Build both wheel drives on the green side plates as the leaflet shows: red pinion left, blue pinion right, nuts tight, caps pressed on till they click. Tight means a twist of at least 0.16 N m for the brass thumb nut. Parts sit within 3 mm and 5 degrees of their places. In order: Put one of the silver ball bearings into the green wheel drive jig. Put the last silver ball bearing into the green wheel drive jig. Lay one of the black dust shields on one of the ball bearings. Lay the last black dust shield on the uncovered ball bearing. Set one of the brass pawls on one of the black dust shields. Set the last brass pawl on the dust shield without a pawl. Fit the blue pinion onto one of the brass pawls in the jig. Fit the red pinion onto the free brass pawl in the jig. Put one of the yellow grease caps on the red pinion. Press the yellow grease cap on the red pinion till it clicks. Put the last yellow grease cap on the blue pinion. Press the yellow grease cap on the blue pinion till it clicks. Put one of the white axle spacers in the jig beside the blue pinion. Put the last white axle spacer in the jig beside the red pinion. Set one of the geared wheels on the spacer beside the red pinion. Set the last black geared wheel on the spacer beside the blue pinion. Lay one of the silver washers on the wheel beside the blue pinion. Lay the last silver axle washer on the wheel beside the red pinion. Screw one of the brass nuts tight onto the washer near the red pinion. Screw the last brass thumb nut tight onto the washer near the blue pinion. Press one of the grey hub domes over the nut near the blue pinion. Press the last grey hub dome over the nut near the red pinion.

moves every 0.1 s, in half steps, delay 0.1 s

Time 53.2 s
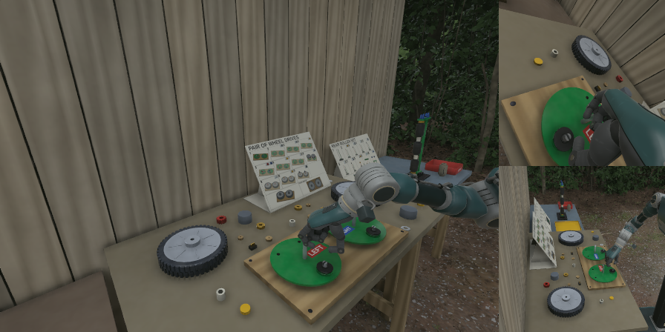C518 R539603386499600501408498540019t517524606i517571607m506543574r490541566l479539560e641579388

R423474564504512503500t500503501i500496501m500500501r500500501l500500501
R420490568503514505500t500501500i500499500
R418502566503514505500t500504499i501497499m500500498r500501499l500500499e429492515
R418514566503514505500t500502500i500499500m500500501r499500500l500500501e432490511
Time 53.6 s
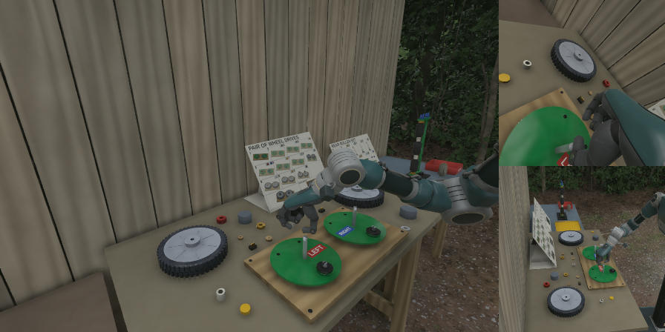C518 R522597401497600503413496549015t517525607i517567608m506543574r490540566l479539559e622578393

R420524566503514505500t500501499i500497499m500500499r500500499l500501500
R423534564503514505500t500500501i499501500m500500501r500500501l500500501
R425544560503514505500t500501500i500501500
R434556554503514505500
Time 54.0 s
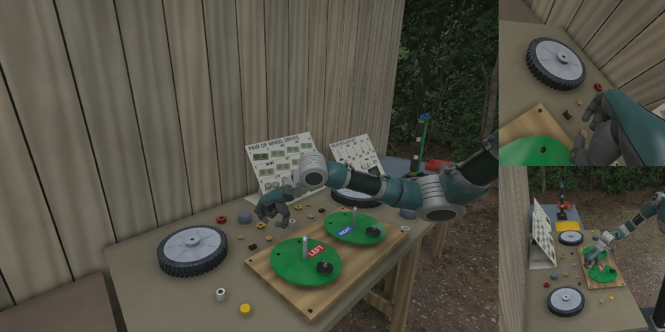C518 R508601413495600504417494556012t517527606i518565607m506543573r490540566l479539559e611577393

R445566545503514505500
R461566531503512505500
R478554515501510504500
R493536505502508502500
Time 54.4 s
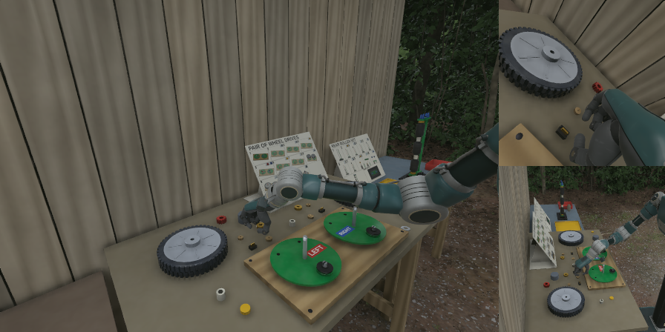C518 R495614423493600506424491564012t517528606i518566608m506543574r490540567l478539560e600576389

R500518500
hold
hold
hold
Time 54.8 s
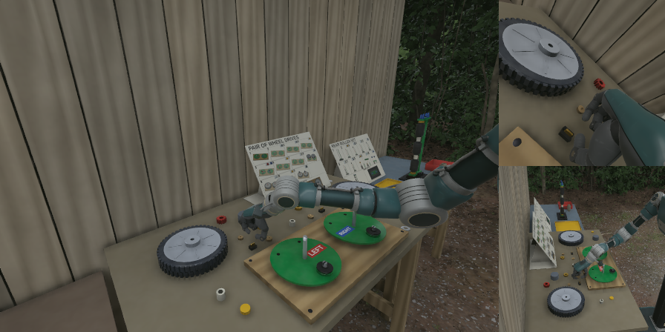C518 R495618424493600506425490566012t517528606i518566608m506543574r490540567l478539560e600577388

R497516494500512500500t500505500i500495500
R495532491500522500500
R493540491500522500500
R497532495502512500500i501495500
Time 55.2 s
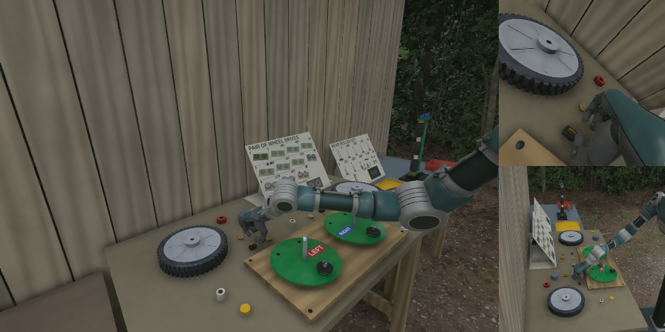C518 R494621423493600507430490571007t517531606i518563608m506543574r490540567l478539560e598578386

R500520498i501495500
R500510498t501501500i501495500
Rt500502500i500495500
Rt500503500i500495500
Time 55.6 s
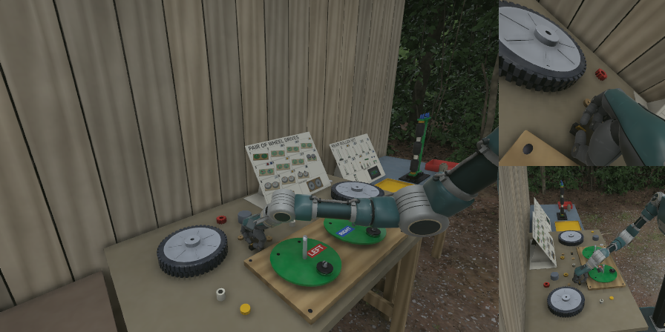C518 R494625423493599508434490575002t517534606i519558608m506543574r490540567l478539560e596579383

Rt500503500i500495500
Rt500503500
Rt500503500
Rt500499500r500500499
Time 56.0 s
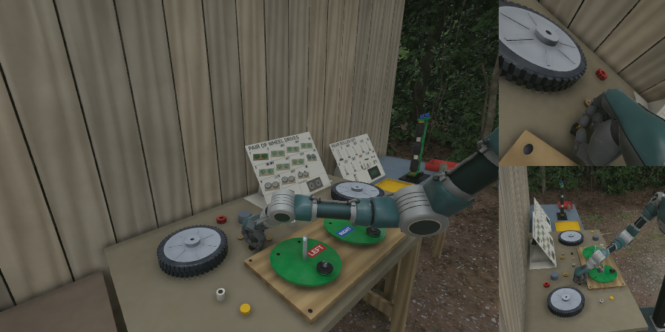C518 R494626423493599508434490575000t517537606i519553608m506543574r490540567l478539560e596579383

Rt501501499i501497498m500500498r500500498l500500498
R500490498500502500500t501502498i501496497m500500497r500500497l501500497
R500472498t501504498i501495497m500500497r500500497e501494510
R507446493500504500500i500496498m500500497r500500497l501501497e506494515
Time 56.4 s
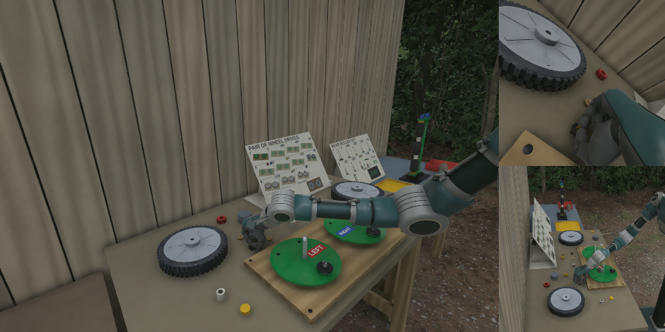C518 R494624423493599508435490575000t518537606i519551607m506543572r490540564l479539558e596579384

R516424484500504500500m500500497r500500497
R532412470500504500500m500500497r500500497l500500498
R548416456500504500500m500500497r500500497l500500498
R564428446500504498500m500500497l500500498
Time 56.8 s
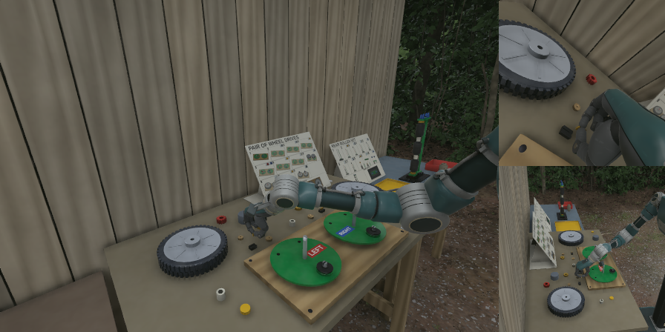C518 R497612420493599508437490577000t518537606i519551607m506543569r490540561l479540555e599579385

R573440439500504498500
R578452434500504498500m500501498r500501498l500501499e554518491
R582464430500504498500e558518486
R584474429498506498500e561518480
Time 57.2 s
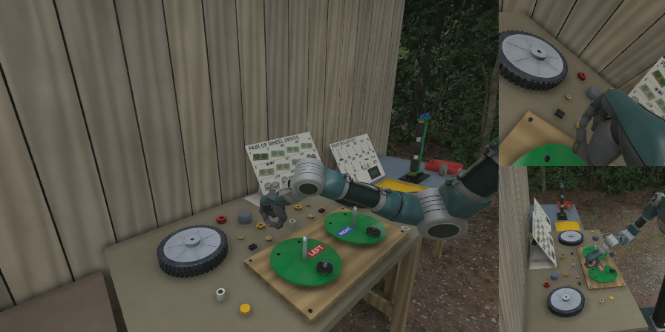C518 R511599409493599508439489578000t518537606i519551608m507544566r490540559l479540553e609582384

R587486427m500500499r499501499l500501499e564518474
R587500427500504498500e571518469
R585518427500504498500e578518464
R575538436500506500500e578514462
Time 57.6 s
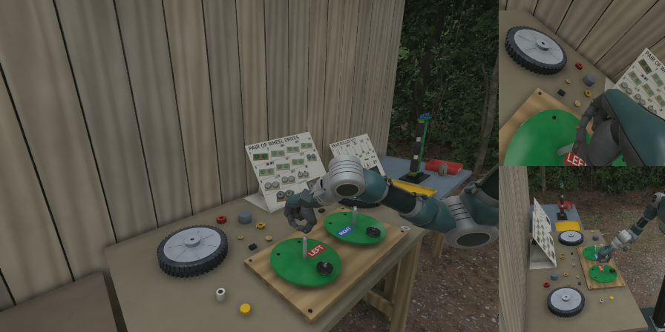C518 R528596396494599508441490580000t518537606i519551608m507544565r490542557l478541552e622586379

R559558450e574508464
R537562467500504498500e556504471
R517556482498504498500
R505538493
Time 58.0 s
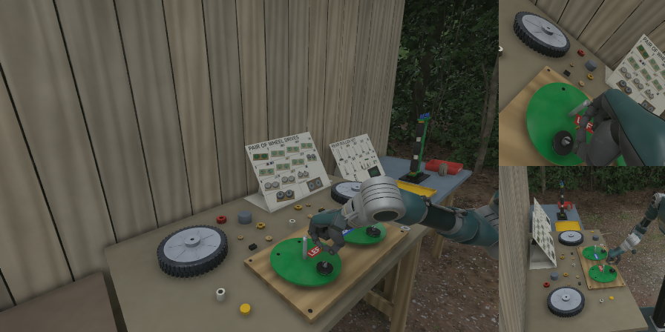C518 R541607385494599509444490582000t518537606i519551608m507544564r490542557l478541552e637588371

R501518496500502500500
hold
hold
hold
